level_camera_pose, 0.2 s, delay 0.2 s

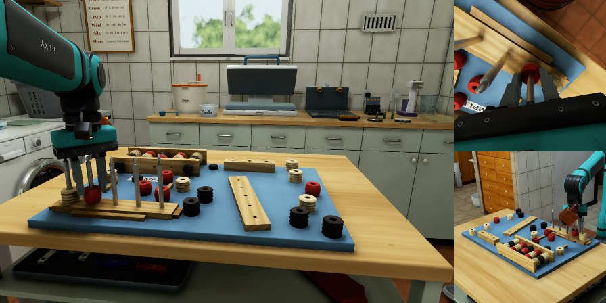R -282 229 557, 0 100 0, -78 0 -62, 31. Camera 1180, 0 26 96, 100 0 0
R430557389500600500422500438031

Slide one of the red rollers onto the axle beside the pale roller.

R430558389500600501422501438050
